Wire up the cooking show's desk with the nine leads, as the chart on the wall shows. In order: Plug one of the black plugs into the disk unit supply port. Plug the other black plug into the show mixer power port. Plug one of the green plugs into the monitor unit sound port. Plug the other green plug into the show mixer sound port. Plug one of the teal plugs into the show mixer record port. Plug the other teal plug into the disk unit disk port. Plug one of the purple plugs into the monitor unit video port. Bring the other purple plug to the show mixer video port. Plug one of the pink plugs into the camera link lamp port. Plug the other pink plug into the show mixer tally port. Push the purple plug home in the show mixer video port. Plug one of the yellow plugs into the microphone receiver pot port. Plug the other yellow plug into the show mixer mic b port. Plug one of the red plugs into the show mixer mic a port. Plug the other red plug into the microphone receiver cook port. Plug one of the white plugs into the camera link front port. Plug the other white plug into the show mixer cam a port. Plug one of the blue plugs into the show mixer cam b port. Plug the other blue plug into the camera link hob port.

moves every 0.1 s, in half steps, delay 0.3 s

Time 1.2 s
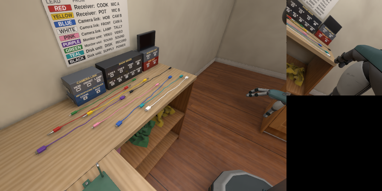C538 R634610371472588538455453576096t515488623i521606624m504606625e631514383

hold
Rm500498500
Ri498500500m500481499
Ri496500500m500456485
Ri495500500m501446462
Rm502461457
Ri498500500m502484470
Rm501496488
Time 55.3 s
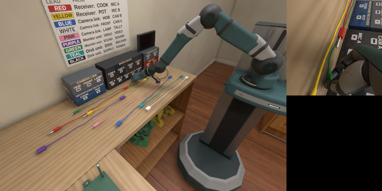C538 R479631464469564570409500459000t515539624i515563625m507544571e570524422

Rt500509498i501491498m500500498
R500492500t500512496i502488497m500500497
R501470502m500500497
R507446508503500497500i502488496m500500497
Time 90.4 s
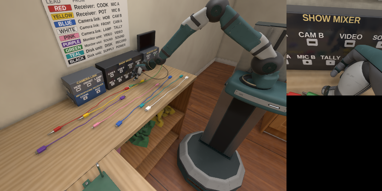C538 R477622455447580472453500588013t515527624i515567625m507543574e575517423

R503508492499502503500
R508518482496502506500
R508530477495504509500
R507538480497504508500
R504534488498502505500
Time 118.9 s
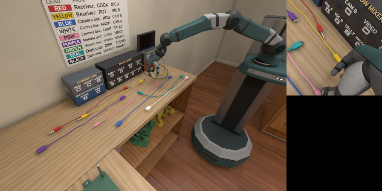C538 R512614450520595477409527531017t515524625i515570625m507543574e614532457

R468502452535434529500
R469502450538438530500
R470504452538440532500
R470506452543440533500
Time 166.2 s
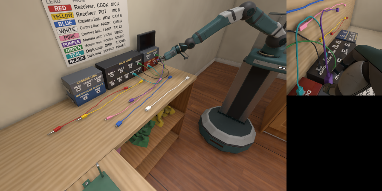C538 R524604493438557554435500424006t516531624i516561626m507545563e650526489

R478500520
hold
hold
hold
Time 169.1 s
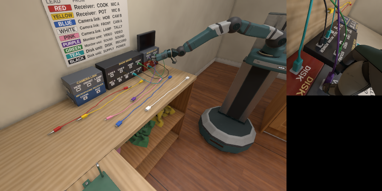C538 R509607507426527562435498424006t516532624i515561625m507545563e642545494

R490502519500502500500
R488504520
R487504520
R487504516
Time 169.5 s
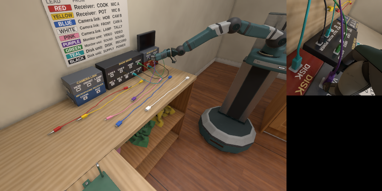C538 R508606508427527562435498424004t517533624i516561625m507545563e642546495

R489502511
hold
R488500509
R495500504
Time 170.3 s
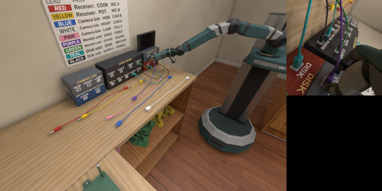C538 R508606509427527562435498424005t516533624i516561625m507545563e641547495

hold
Rt502523491i504476490
Rt500508498i501491498
Rt500499500i499501500
R501500502t500497500i499503500
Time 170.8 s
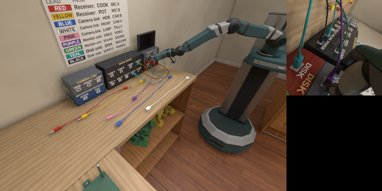C538 R508606508427527562435498424005t516533624i516561625m507545563e642547495

Rt500495500i500504500
Rt500493500i500506499m500499505
Rm500499504
Rm499500506
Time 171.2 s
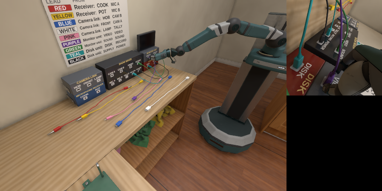C538 R508607509427527562435498424009t516530624i515564626m507545563e642547495

R503498497t500499500i500501500m499500506
R518492485500498500500t499500500m500500506
R535484469500496500500i500499500m500500502
R553474455500494500500m500500502
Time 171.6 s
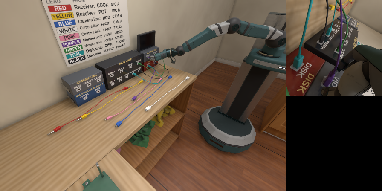C538 R508606509427527562435498424017t516524624i515570625m506544568e642547495

R563470447500494500500m500500502
R555476455500494500500
R541484467499496498500
R521492483499498498500
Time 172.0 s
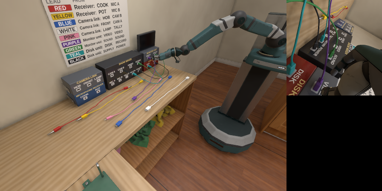C538 R516602501424527560437498422017t515524624i515569625m506544573e645537493

hold
hold
hold
R500500500
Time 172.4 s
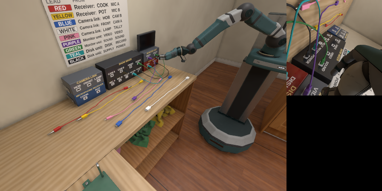C538 R524599495423527557440498420017t515524624i516569625m506544574e649526490

B504500500
B511500500
B520500500
B528500500
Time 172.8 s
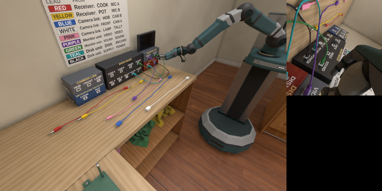C538 R524599495423527557440498420017t515524624i516569625m506544574e649526490

B536500501
B543500501
B550500501
B556500501
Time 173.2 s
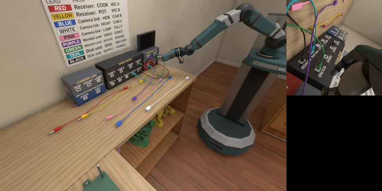C538 R517599488423527557440498420017t515524624i516569625m506544574e644526484

B560500501
B564500501
B568500501
B570500502
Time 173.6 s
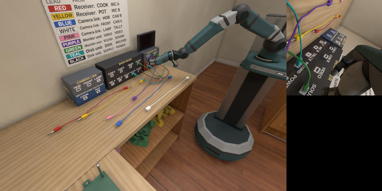C538 R502599471423527557440498420017t515524624i516569625m506544574e630526468

B571500502
B572500502
B571500501
B569500501
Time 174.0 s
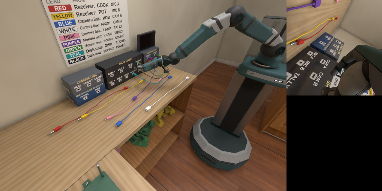C538 R483599448423527557440498420017t515524624i516569625m506544574e611526447

B566500501
B563500501
B558500501
B553500501
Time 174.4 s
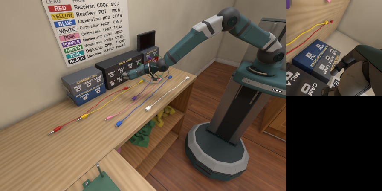C538 R463599425422527557441498420017t515524624i516569625m506544574e591526424

B547500501
B540500501
B532500501
B524500500
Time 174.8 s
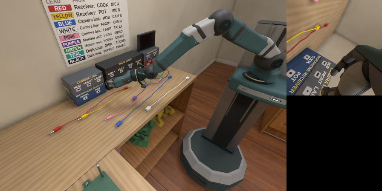C538 R446599406422527557441498419017t515524624i516569625m506544574e574526404

B516500500
B508500500
hold
hold
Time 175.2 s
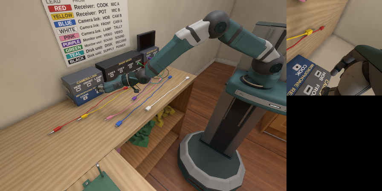C538 R438600396422527556441498419017t515524624i516569625m506544574e564526393

hold
hold
hold
hold
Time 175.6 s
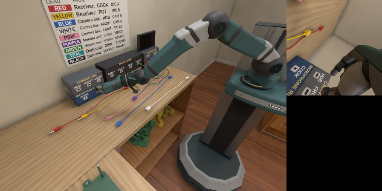C538 R437599395422527556441498419017t515524624i516569625m506544574e563526392

R517504506483506494500t500499500i500501500
R535512512462512485500
R549516520444520479500
R557518525433526477500
R562520527430532476500
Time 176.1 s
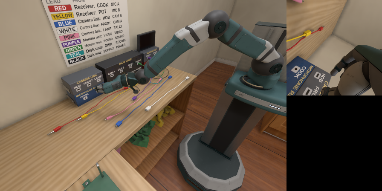C538 R439600395423532556440495420017t515524624i516569625m506544574e564525392

R562522527430536476500
R560524528433538477500
R559524530434542479500
R561526530436546478500
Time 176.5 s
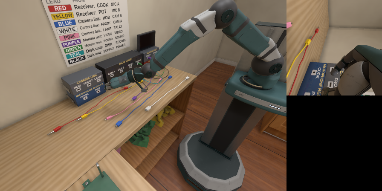C538 R451605400441567545424473441018t515523624i516570625m506544574e569517395

R561526530436548480500
R561526530439550481500
R562528532441552482500
R562530532443554481500
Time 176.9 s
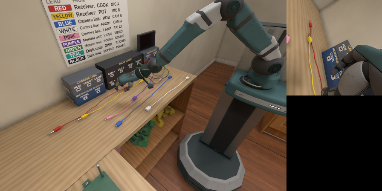C538 R465612404464591520407467483018t515523624i516570625m506544574e574511399

R561532530446554483500
R550528523458546486500
R537524518470534490500
R519516510485520495500
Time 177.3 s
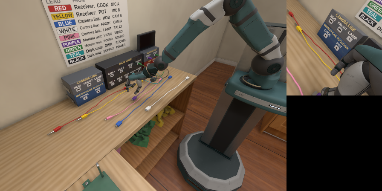C538 R479618409478597488407483532018t515523624i516570625m506544574e577508402

R506506504495506498500
hold
hold
hold
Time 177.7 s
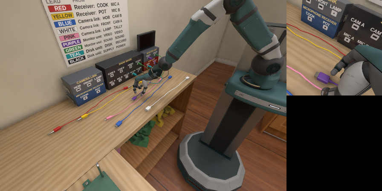C538 R487623412479593471418500557018t515523624i516570625m506544574e578507404

R487504501502498499500
R473510502504494499500
R466522501506492498500
R468530500505492496500
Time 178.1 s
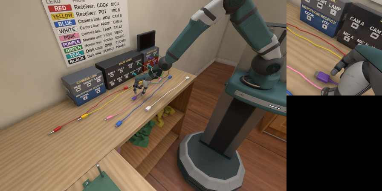C538 R487623412480593471418500557018t515523624i516570625m506544574e578507405

R478530500
R492526501
R501516502
hold
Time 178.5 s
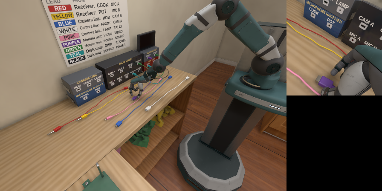C538 R481628412484595473415500553018t515523624i516570625m506544574e573512405

hold
Rt500504500i500496500
hold
hold
Rt500503500i500496500
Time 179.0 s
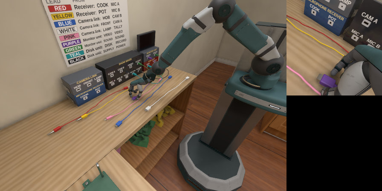C538 R480631412483595473415500553018t515524624i516570625m506544574e571515405

hold
Rt500503500i500496500
Rt500503500i500496500
Rt500503500i500496500
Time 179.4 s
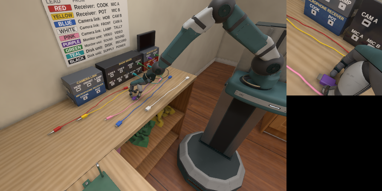C538 R480631413483595473415500553012t516528624i516566625m506544574e571515405

Rt499500500i500499500
Rt500504499i500495498m500500498
Rt501507498i501493497m500500497
Ri501494498m500500497
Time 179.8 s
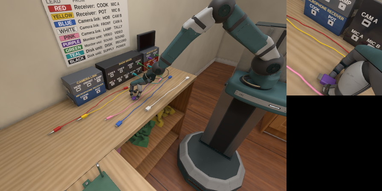C538 R480631413483595473415500553008t516530624i516562626m506544574e571515405

Rt501508498i501494498m500500497
Rm500500497
Rm500500497
Rt500508498i501493498m500500497
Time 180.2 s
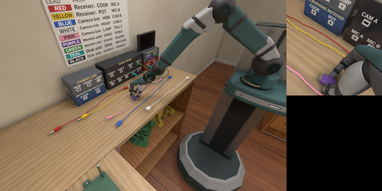C538 R480631413483595473415500553007t516531624i516561625m506544571e571515405

Ri501492498m500500497
R500496500m500500497
R503476501497504497500m500500497
R503460503489512494500
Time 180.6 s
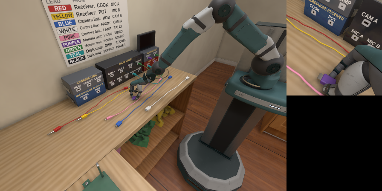C538 R480631413483595473415500553007t515531624i516561625m507544567e571515405

R510468509477528485500m500501498
R514486514468544478500
R515498516464552475500
R517500517466554475500
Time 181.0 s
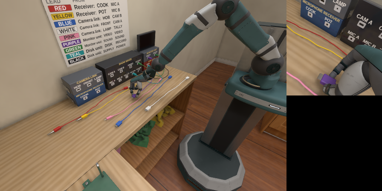C538 R481626413485594469419506559007t515531624i516561625m507544564e574512405

R519502516469554476500
R519500516473556474500
R518500514474556472500
R518500514478558472500
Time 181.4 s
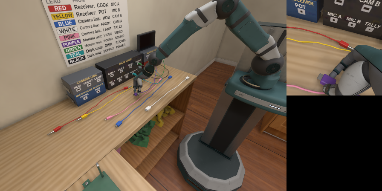C538 R485625415485586451450536579007t515531624i516561625m507545563e574511407

R518502514480558471500
R518500514484560470500
R520500512486560471500
R519500510490560469500
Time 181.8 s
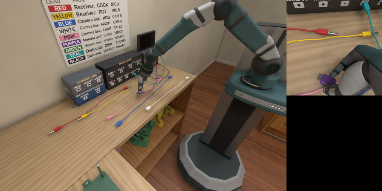C538 R488625418478580444495557582007t515531624i516561625m507545563e574513408

R518498508494560468500
R516498509498560467500
R518500508499558466500
R516498509504558466500
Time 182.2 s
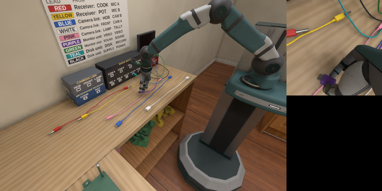C538 R492625420471580448543559568007t515531624i516561625m507545563e571516410

R516498507508558465500
R516498507511556463500t502509498
R514498508515556462500
R513500506518552465500
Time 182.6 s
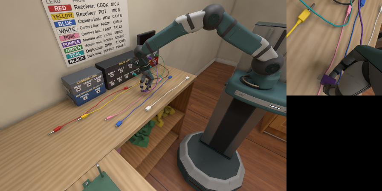C538 R496624423472588462581543540007t515531624i516561625m507545563e567523411

R510512505515538473500
R508522503510524481500
R504524500
R500520496501502497500
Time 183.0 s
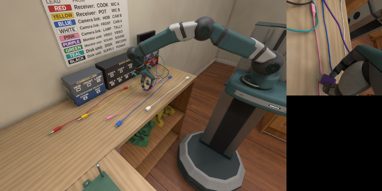C538 R500625425485597482598516507007t515531624i515561625m507545563e561534411

R500516496
R499512498
hold
hold
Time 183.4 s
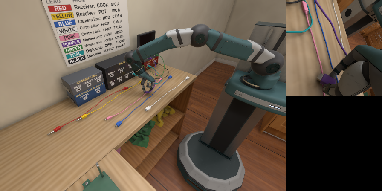C538 R501629425490598486600510501007t516531624i515561625m507545563e558541411

hold
Rt500508498
Rt501505499i501495499m500499501
R500502500t500499500i500502500m500498504
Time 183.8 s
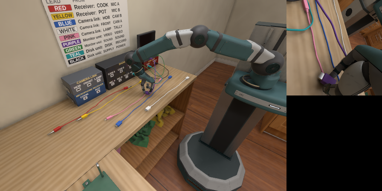C538 R501630425490598486599510501007t515531624i515561625m507545563e558542411

Rt501494500i500508500m500497508
Rt500493500i499509500m499500509
Rt500494500i499507500
Rm500501503
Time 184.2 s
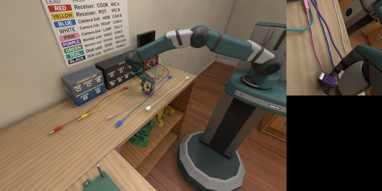C538 R501631425490598486599510501008t515529624i516563625m507543566e558542411

hold
R500496500i500499500m500500501
R500458500
R500414500
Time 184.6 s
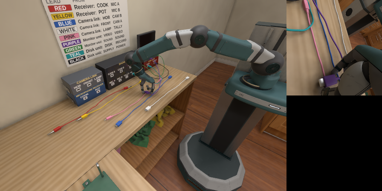C538 R501631425490598486599510501019t515523624i515571625m506543573e558542411

R502426499
R502470499
hold
hold
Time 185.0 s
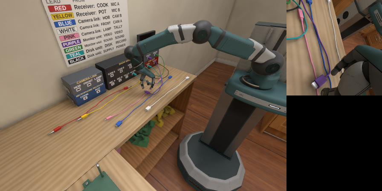C538 R500619425490598486599511501019t515523624i515571625m506543574e560537411

hold
B496500500
B486500500
B474500500
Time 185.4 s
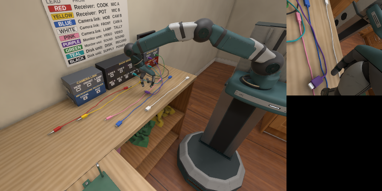C538 R501618425490598486599510501019t515523624i515571625m506543574e560535411

B463500499
B454500499
B446500499
B440500498
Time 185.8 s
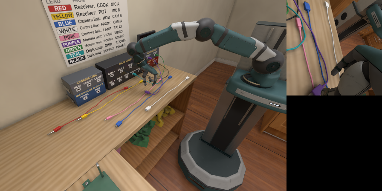C538 R506618430490598486599510501019t515523624i515571625m506543574e564536415

B436500498
R501498502 B434500498
B433500498
B435500498
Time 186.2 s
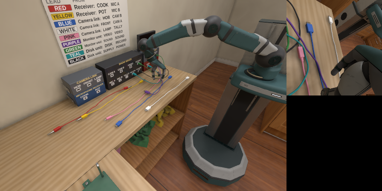C538 R521618449490598486599510501019t515523624i515571625m506543574e579536432

B440500499
B446500499
B455500499
B464500499
